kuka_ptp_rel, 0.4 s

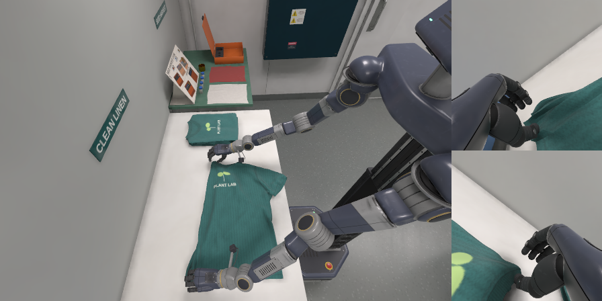R joints 41 31 -60 43 42 2 -12, 651 -290 46, 46 0 -89, 89 0 46, 33, tips 15 23 124, 21 71 125, 4 71 125, -13 72 122, -28 74 110. L joints 8 45 57 13 74 -24 -134, 713 309 49, 51 0 -86, -86 1 -51, 33, tips 14 -23 124, 21 -71 125, 4 -71 126, -13 -71 122, -28 -73 109. Torso joints 743. Base. Camera 539 427 1030, 4 -62 -78, -100 1 -5

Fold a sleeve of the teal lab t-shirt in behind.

R: PTP_REL {A1 0.65, A2 -4.29, A3 8.88, A4 7.48, A5 -4.97, A6 -7.62, A7 -4.11}
R: GRIP(42.3)
R: SET_thumb({thumb_x -0.1, thumb_y -2.5, thumb_z 0.0})
R: SET_index({index_x 0.0, index_y 2.7, index_z 0.0})
R: SET_middle({middle_x 0.0, middle_y 2.7, middle_z 0.0})
R: SET_ring({ring_x 0.0, ring_y 4.0, ring_z 0.0})
R: SET_little({little_x 0.0, little_y 2.7, little_z 0.0})
L: PTP_REL {A1 -6.80, A2 -4.96, A3 -7.28, A4 15.46, A5 -13.45, A6 0.51, A7 26.92}
L: GRIP(43.1)
L: SET_thumb({thumb_x 0.3, thumb_y 3.8, thumb_z 0.0})
L: SET_index({index_x 0.0, index_y -2.7, index_z 0.0})
L: SET_middle({middle_x 0.0, middle_y -2.6, middle_z 0.0})
L: SET_ring({ring_x 0.0, ring_y -2.7, ring_z 0.0})
L: SET_little({little_x 0.0, little_y -2.7, little_z 0.0})
